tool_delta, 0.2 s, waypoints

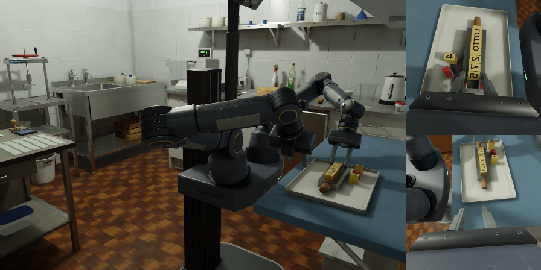R 274 307 815, 35 80 49, 81 0 -59, 39. L 511 406 1050, -34 81 -47, -81 0 58, 38. Base. Camera 456, 0 27 96, 100 0 0

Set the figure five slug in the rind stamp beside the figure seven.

R500500500499500499500 L500500501500500500501 B501501499
